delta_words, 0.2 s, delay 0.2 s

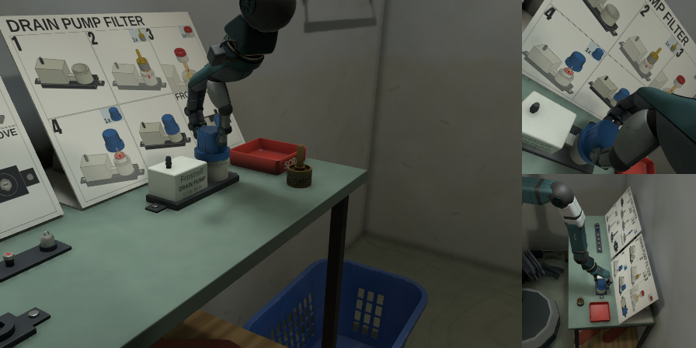R -78 215 796, 1 100 3, -69 -2 73, 40, tips 15 19 124, 21 74 125, 4 75 126. Base. Camera 1122, 1 33 94, 100 -2 0

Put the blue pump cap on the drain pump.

R right 0 ccw 1 tipright 1 open 8t500495500i500504500m500504500 B500500500
